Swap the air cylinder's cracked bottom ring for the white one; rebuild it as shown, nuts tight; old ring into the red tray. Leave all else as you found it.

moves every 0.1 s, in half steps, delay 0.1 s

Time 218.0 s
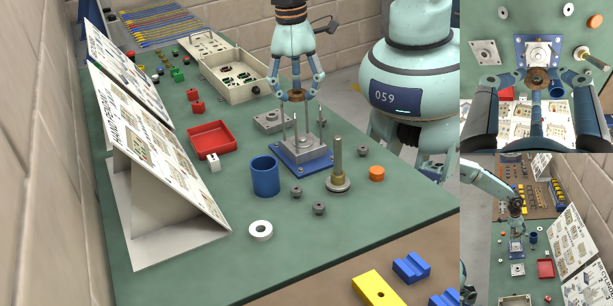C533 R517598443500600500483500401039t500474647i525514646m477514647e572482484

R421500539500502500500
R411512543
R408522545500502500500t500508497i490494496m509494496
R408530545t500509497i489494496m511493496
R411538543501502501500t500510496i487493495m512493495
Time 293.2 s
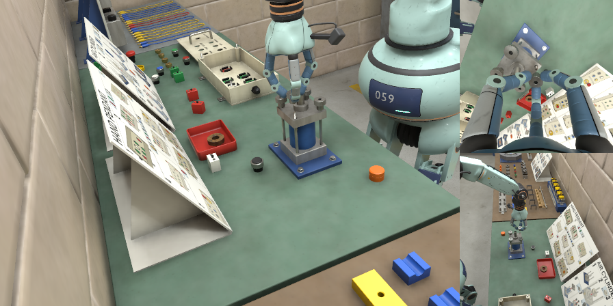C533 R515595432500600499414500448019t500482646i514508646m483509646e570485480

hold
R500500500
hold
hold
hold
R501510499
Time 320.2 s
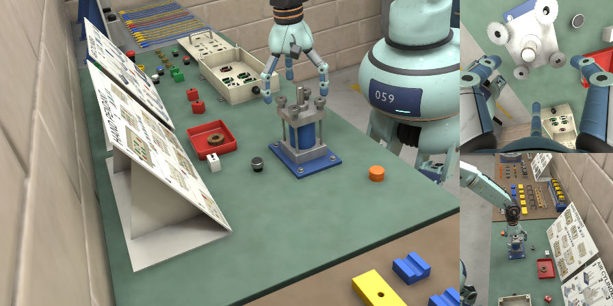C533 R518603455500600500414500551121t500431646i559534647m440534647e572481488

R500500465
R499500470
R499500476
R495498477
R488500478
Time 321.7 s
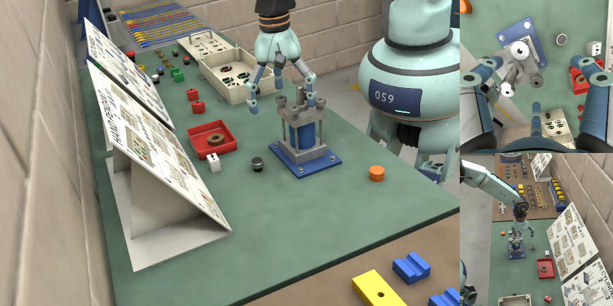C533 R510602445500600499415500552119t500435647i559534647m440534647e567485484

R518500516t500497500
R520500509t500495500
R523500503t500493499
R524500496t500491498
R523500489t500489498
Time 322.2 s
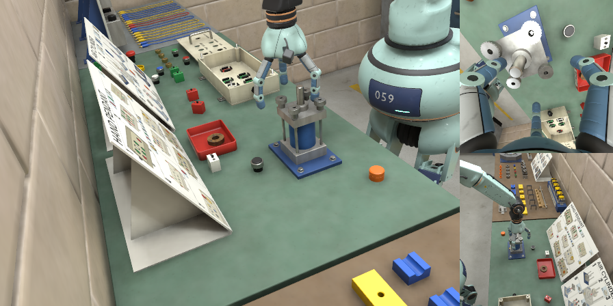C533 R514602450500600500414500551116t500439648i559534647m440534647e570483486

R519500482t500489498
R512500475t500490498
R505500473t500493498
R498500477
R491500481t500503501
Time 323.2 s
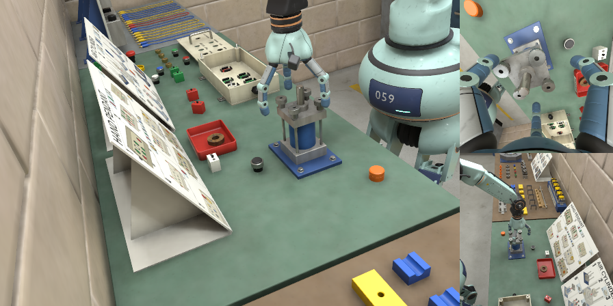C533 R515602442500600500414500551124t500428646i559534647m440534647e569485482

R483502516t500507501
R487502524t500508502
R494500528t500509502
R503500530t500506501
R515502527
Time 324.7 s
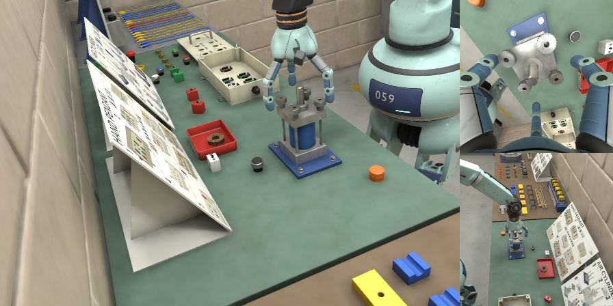C533 R518603446500600500414500551124t500426646i559534647m440534647e571483485

R488500484t500505501
R485502490t500505501
R480500494
R477500499t500504501
R477500508
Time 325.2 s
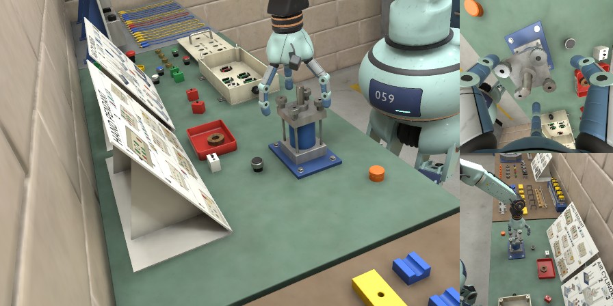C533 R515603442500600500414500551124t500428646i559534647m440534647e569484482

R480500514t500506501
R484500521t500508501
R491500528t500509501
R501500530t500508501
R510502529
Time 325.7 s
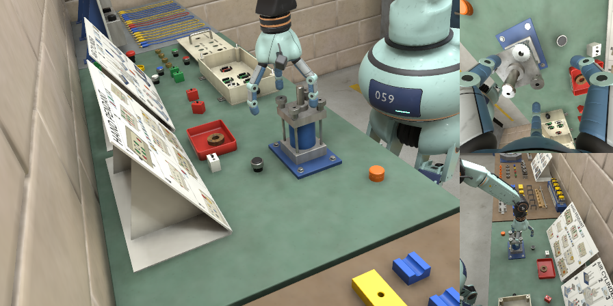C533 R510602444500600499415500553121t500432646i559534647m440534647e567485483

R516502520t500500501
R518500513t500498500
R520500506t500496500
R523500501t500494499
R524500494t500491499
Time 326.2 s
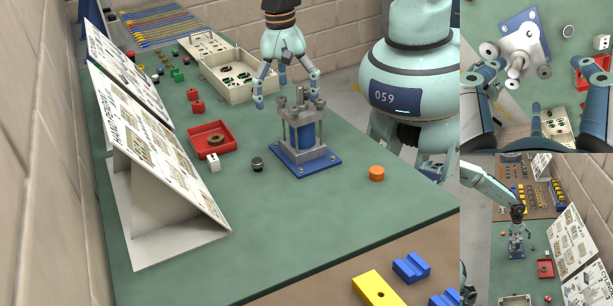C533 R513603449500600500414500551116t500439648i559534647m440534647e569483486

R523500487t500489499
R516500479t500488498
R509500475t500489498
R501500475
R495500477t500499500
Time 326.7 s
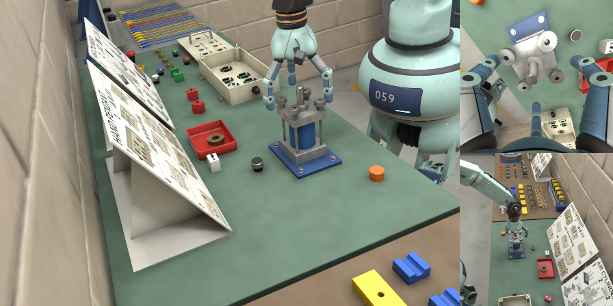C533 R518603447500600500414500550122t500429647i559534647m440534647e571482485

R489500483t500504501
R486500488
R490500493t500504500
R494500497
Rt500504500
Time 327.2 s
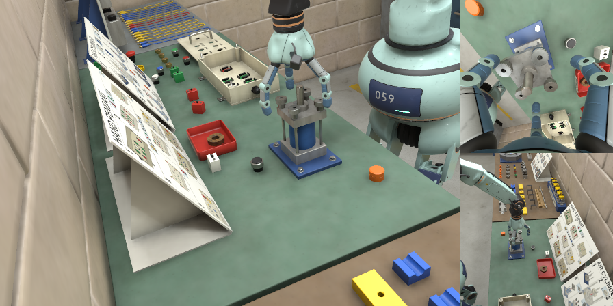C533 R516603442500600500414500551123t500428646i559534647m440534647e569484482

hold
R497500497t500504501
R488500490t500505501
R477498481
R471500478
R471500481t500499500
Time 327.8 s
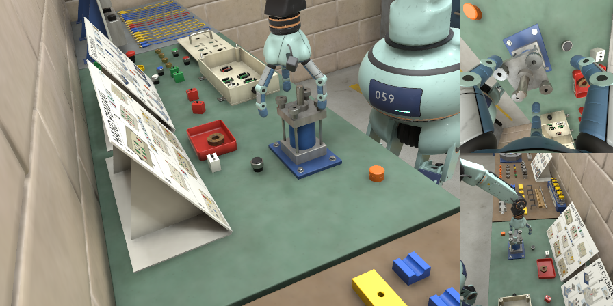C533 R513602440500600500414500551120t500433647i559534647m440534647e568486481

R468500486t500498500
R466500493
R465500498
R466500499t500499500
R470500501
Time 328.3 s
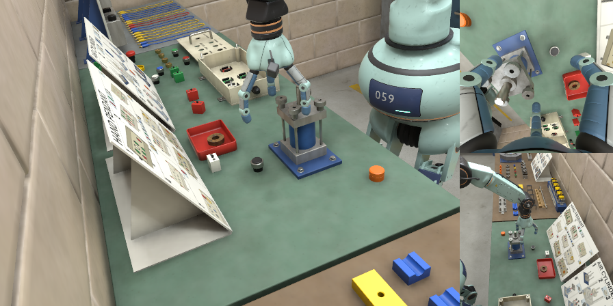C533 R505602437500600500414500551121t500432647i559534647m440534647e562490478

R473500501
R477500505t500503500
R478500512t500505501
R484500518t500507501
R489500524t500508501
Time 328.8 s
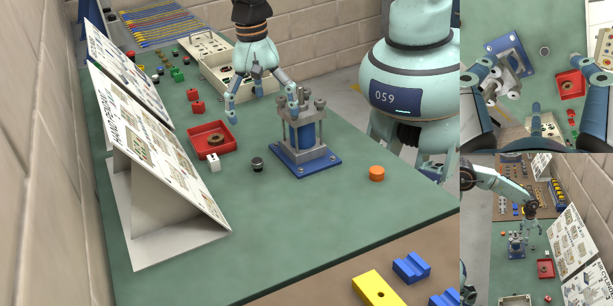C533 R498602437500600500414500551125t500426646i559534647m440534647e558492478

R499500528t500508501
R509500530
R515502524
R518500516t500498500
R521500508t500497500
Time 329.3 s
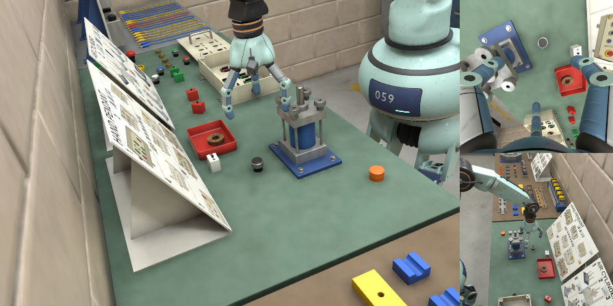C533 R497602443500600500414500552118t500436647i559534647m440534647e559491481

R523500503t500495500
R523500495t500493499
R522500488t500491499
R519500479t500489499
R514500474t500489498
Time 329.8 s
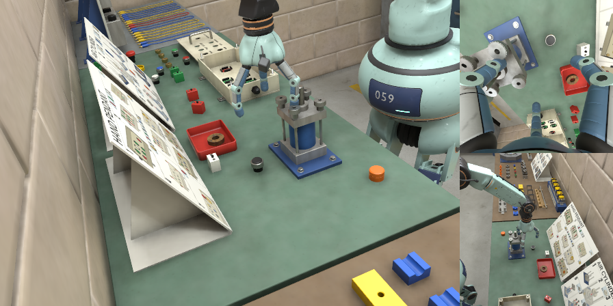C533 R502603444500600500414500550117t500438648i559534647m440534647e562488481

R504500472t500490498
R496500476
R491500481t500501500
R486500485t500504501
R482500490t500505501
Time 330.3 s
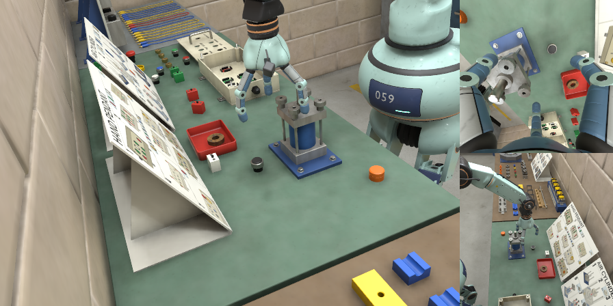C533 R503602438500600500414500551125t500426646i559534647m440534647e562490479

R479500495
R479500504t500504501
R477500511t500506501
R481500518t500507501
R487502524t500508501
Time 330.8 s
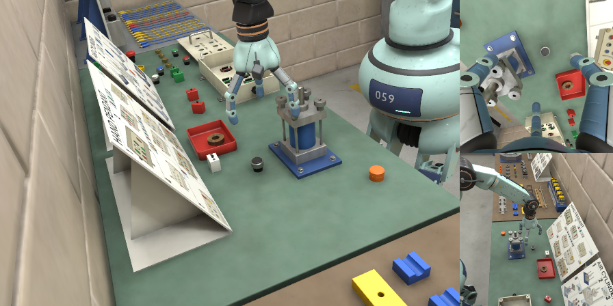C533 R498602437500600500414500551125t500426646i559534647m440534647e559492478

R496502528t500508501
R505500528
R513502526
R516500517t500499500
R518500510t500497500
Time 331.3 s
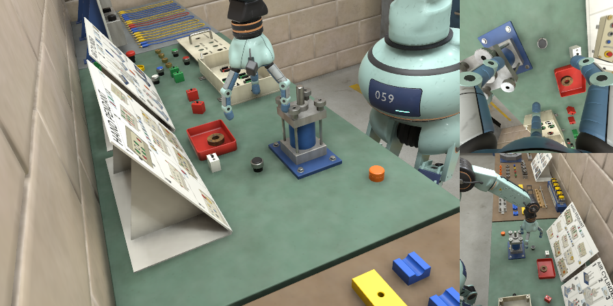C533 R497603443500600500414500552118t500436647i559534647m440534647e558491480

R521500505t500495500
R526500498t500493500
R524500491t500491499
R519500482t500490498
R513500476t500490498
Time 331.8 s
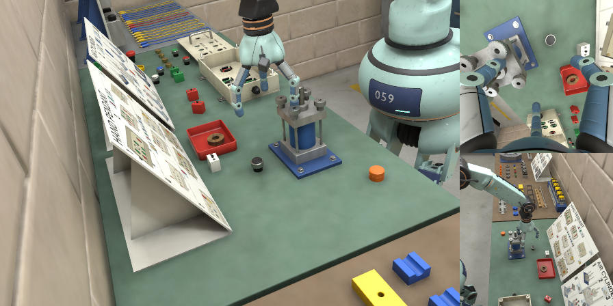C533 R502603444500600500414500551117t500437648i559534647m440534647e562488482

R505500473t500491498
R498500474
R492500480t500501500
R488500484t500504501
R483500488
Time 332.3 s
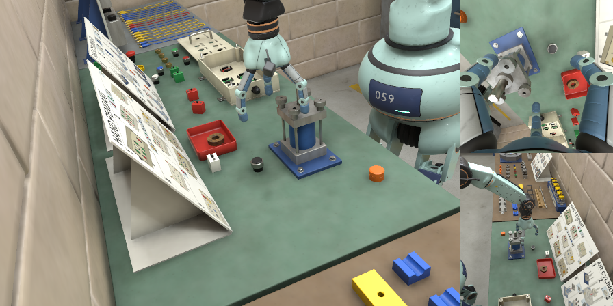C533 R504603439500600500414500551124t500426646i559534647m440534647e562489479

R480500494t500504501
R477500502
R477500508t500505501
R481502515t500506501
R485502522t500508501
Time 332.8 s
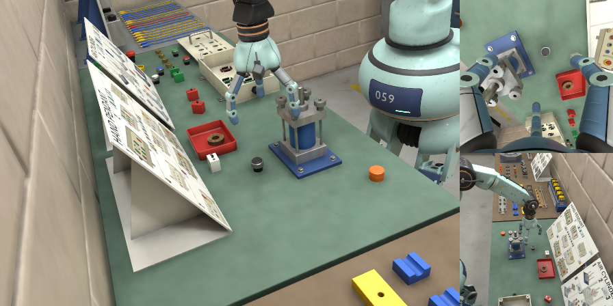C533 R499602437500600500414500551125t500426646i559534647m440534647e559492478

R492500527t500509501
R501500530t500508501
R512502527
R516500520t500499500
R518500513t500496500
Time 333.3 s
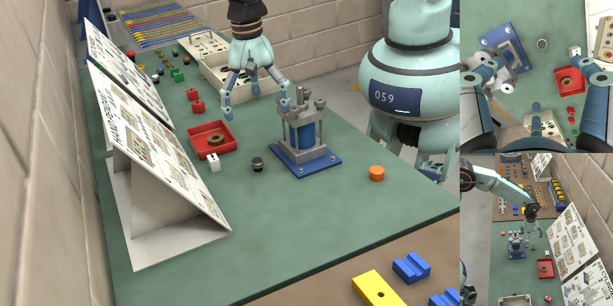C533 R497603442500600500414500552118t500437647i559534647m440534647e558491480

R520500506t500494500
R523500501t500492499
R524500494t500490499
R522500485t500489498
R518500478t500489498
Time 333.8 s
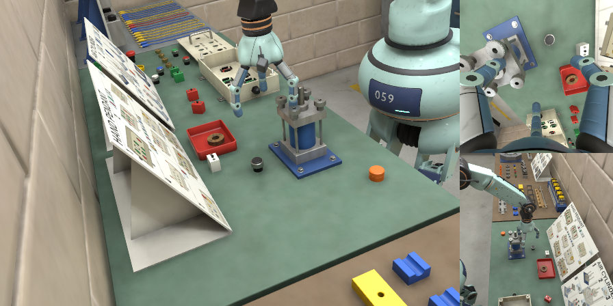C533 R502603444500600500414500551117t500437648i559534647m440534647e562489482

R508500473t500490498
R501500475
R496502479t500502500
R489500483t500505501
R483500485t500505501
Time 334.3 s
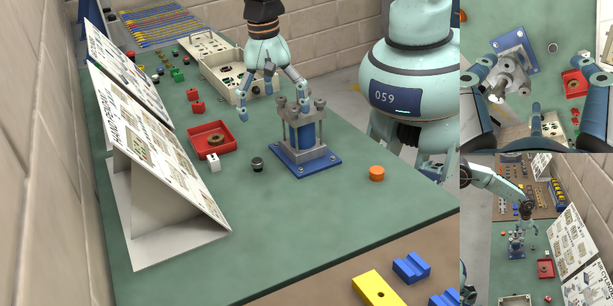C533 R504603439500600500414500551125t500426646i559534647m440534647e562489479

R482500492
R477500499t500503501
R476500506t500504501
R480500514t500506501
R484500518
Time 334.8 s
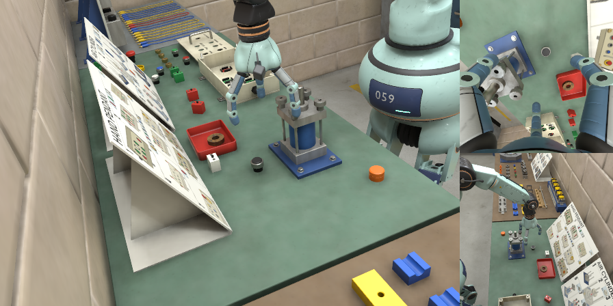C533 R499603437500600500414500551124t500426646i559534647m440534647e559492478

R491500517t500508501
Rt500508501
hold
hold
Rt500501500
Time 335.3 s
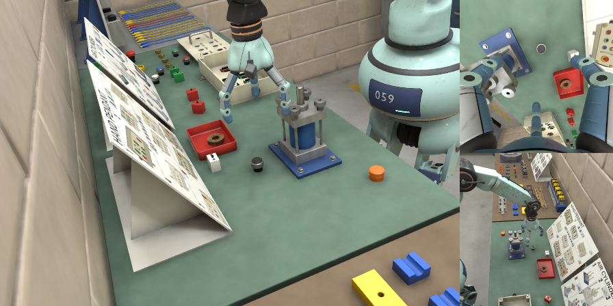C533 R496602439500600499415500552119t500435647i559534647m440534647e558492479

R503502503t500498500
Rt500497500
Rt500496500
R498500507
R490500515t500495499
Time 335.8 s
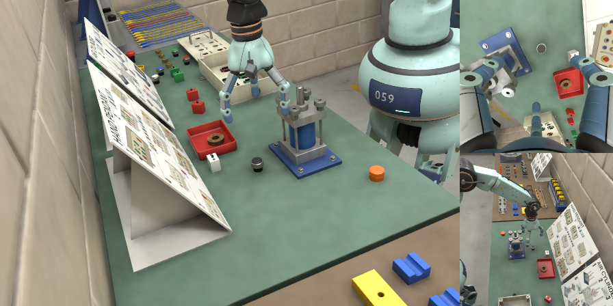C533 R496603439500600499414500552118t500435647i559534647m440534647e558492479

R488490517500492500500t500496499
R493474510500484500500
R499466501500476500500
R501468499500468500500t500502500m501500500
R503472497500464500500t500514500i490495500m510494500
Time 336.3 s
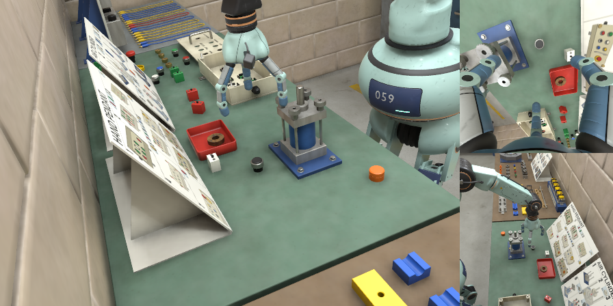C533 R494598442500600499409500542122t500430646i559534647m440534647e558491481

R504472499500462500500
R506476497500462500500i490495500m510494500
R506478497500462500500t500504500i491494500m510494500
R506480497500462500500t500503500i490494500m510494500
R507480496500462500500t500504500i490494500m510494500
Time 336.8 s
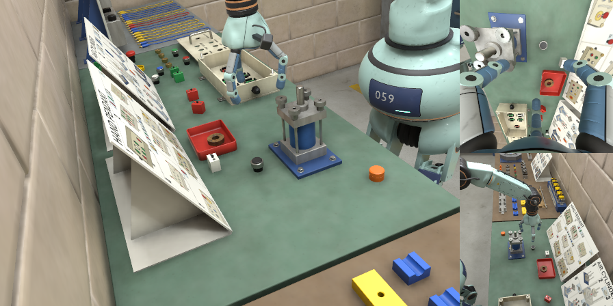C533 R495591441500600499400500508095t500444646i548528647m452527647e561488482

R507484496501464499500t500507500i490494500m510494500
R510486496501462499500t500508500i490494500m511494500
R510486496500462500500t500511500i489494500m511494500
R510486496500462500500t500512500i489494500m511494500
R510490496500464500500t500512500i489494500m510494500
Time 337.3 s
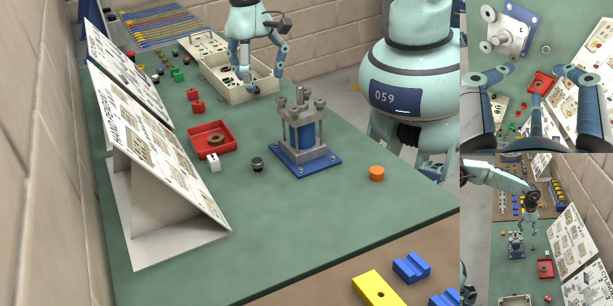C533 R498586440500600500404500473065t500454647i533519647m468519647e564487483

R511492495500462500500t500512500i495497500m505497500
R511492495500462500500t500512500i496497500m504498500
R511494495500464500500t500502500i496497499m504498499
R511494495500464500500t500505498i490494496m510494496
R511496495500462500500t500503500i496498499m503498499
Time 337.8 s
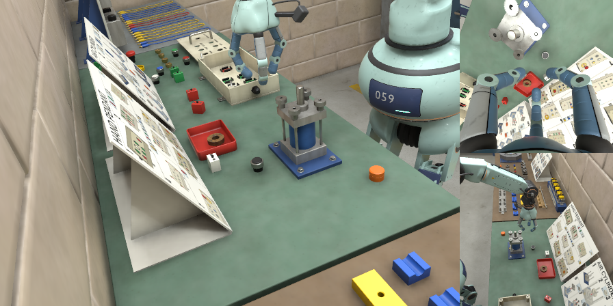C533 R501584439500600500419499441038t500471647i523513647m477513647e566485483

R511498495500462500500t500509498i493496497m507496497
R511498495500462500500t500499500i502501501m498501501
R511498495500464500500t500500501i505503502m495503502
R511498495500462500500
R511500495500462500500
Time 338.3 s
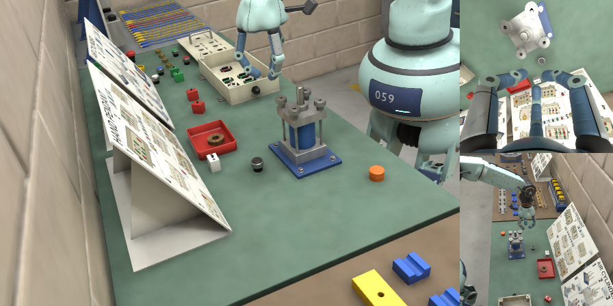C533 R504583437499600500445499416029t500474646i518510645m482511645e568484483

R511500495500464500500
R511502495499464499500
R511502495499462499500
R511504495500462500500
R511504495500462500500
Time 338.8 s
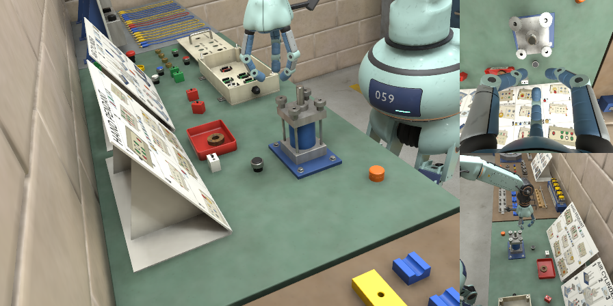C533 R507583436500600499478499403035t500475647i522513647m478513647e570484483

R511504495500462500500
R511504495500462500500
R511506495500464500500
R511506495500464500500
R511506495500462500500
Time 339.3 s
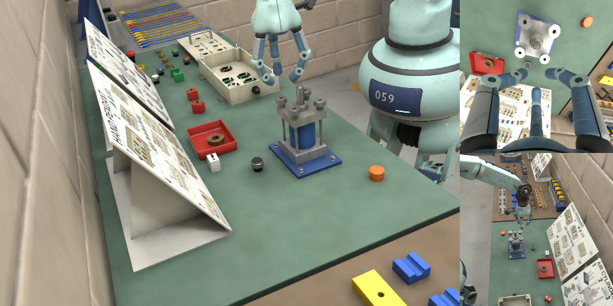C533 R510584434500600499510499400035t500475647i522513647m478513647e571483483

R510508496500462500500
R510510496500462500500
R510510496500462500500
R510510496500464500500
R510512496500464500500
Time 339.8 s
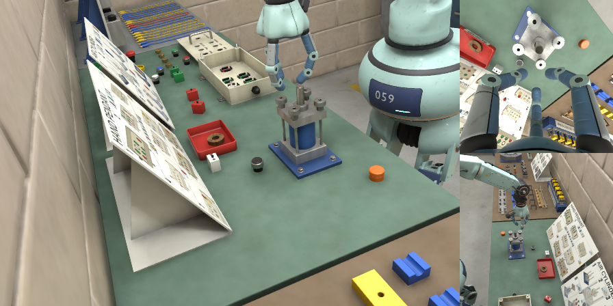C533 R513587433500600499547499412035t500475647i522513647m478513647e572483482

R509516495500462500500
R507520496500462500500
R506534497500472500500
R503552500500488500500
R500558500
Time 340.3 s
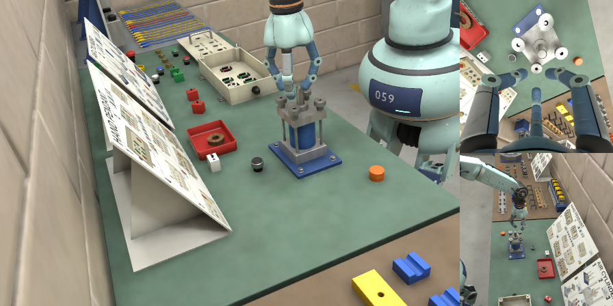C533 R515592432500600499573499432035t500475647i522513647m478513647e571484481

R500550500t500502500i498499500m501499500
R500530500500472500500t500505500i495497500m504498500
R500514500500430500500t500505500
R500502500500430500500t500505500i495497500m504498500
R500498500500466500500t500505500i495497500m504497500
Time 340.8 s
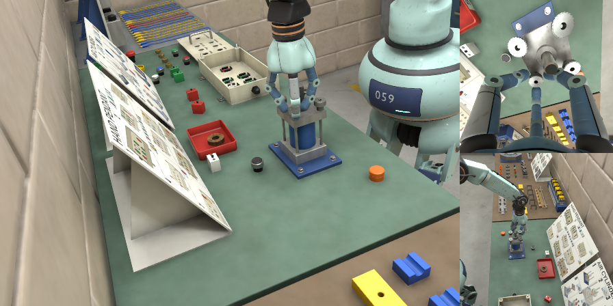C533 R515603432500600500588499453028t500479647i519511647m480511647e567487477

Rt500501500i495497500m504497500
Ri499499500m505497500
Rt500505498i495497497m504498498
Rt500511496i489493494m510495495
Rt500514494i485492491m513493492
R500500500500528500500i484491491m514492492
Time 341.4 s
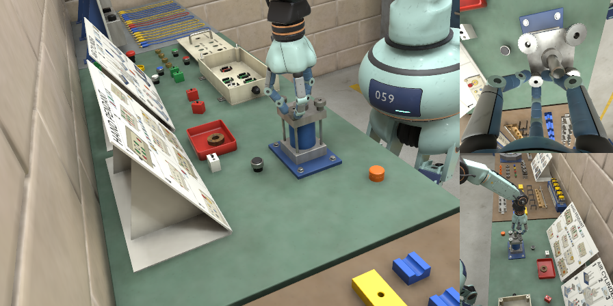C533 R515603432500600500594500467020t500482647i515509647m484510647e567487477

R500500500500572500500t500513494i484491491m514490492
R500500500500602500500t500514493i483491490m514489491
R500500500500608500500t500515493i482490490m515488491
R500498500500608500500t500516492i480489488m517487489
R500498500500606500500t500518491i478488486m519486487
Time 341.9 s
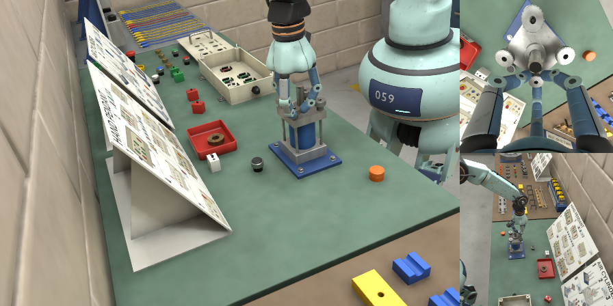C533 R515603432500600499546499411019t500482647i515508646m485510646e567487477

R500500500500578500500m519485487
R500498500500536500500i478489487
R499498501500508500500
hold
Rt500517492i479489488m518486488
Rt500508496i490495495m509493495
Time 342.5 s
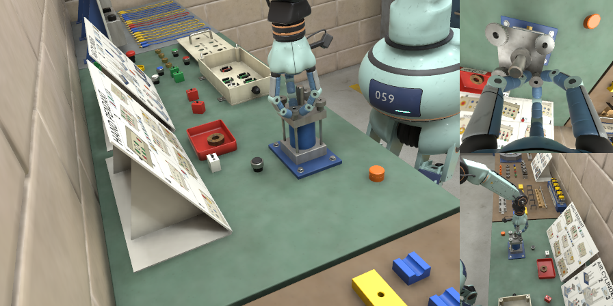C533 R515603432500600499502499400019t500483647i515508647m485510646e567487477

Rt500499500i500499500m500500501
Rt500497500i502501500m498501500
Rt500496500i503502500m496502500
R500486500t500495500i505503499m495502499
R500464500i505503499m495502500
R501446501i503502500m498500500
R501440501500502500500m499500500
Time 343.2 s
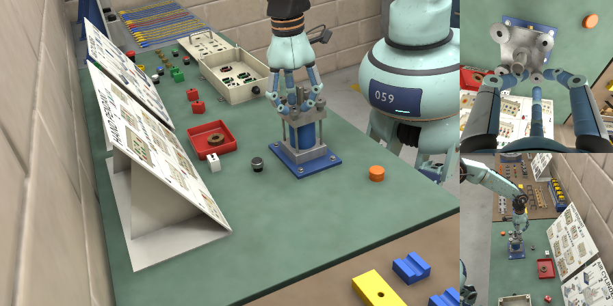C533 R515599432500600499502499400031t500476647i520511646m480513646e569486479

R507446513500506500500t500499500i501501500m499500500
R515456533500512500500
R525474559500520500500
R536490579500526500500
R535508575501524499500
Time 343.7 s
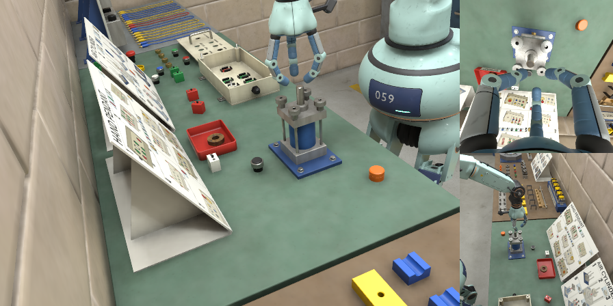C533 R518587439500600499493499400035t500475647i522513646m478513647e577480487

R525526553501518499500
R512546527501512499500
R504562510
R501564501
R500550500t500502500m501499500
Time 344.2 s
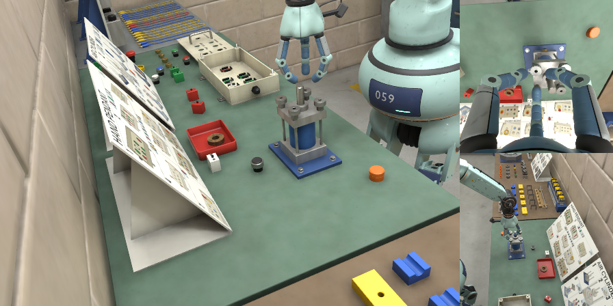C533 R524596451500600499479499402035t500475647i522513646m478513647e579478491

R500530500500472500500t500506500i496498500m504497500
R500512500500430500500
R500502500499428501500t500506500m504497500
R500500500499464501500t500506500i496498500m504498500
R500500500500492500500t500501499i496498500m504498500
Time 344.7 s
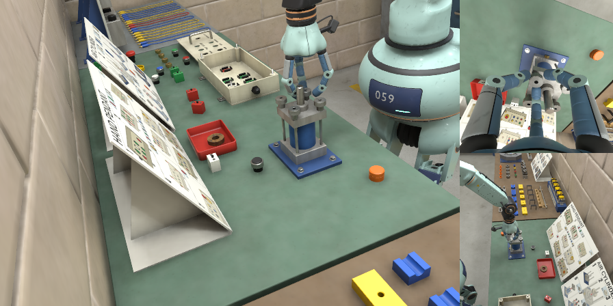C533 R524603451500600499515499401026t500481647i519511646m482510647e575480488

Rt500500499i496498500m501500500
Ri496498500
Rt500505499i497498499m504497498
Rt500509497i492495496m510494495
R500500500500528500500t500513494i487493492m515491492
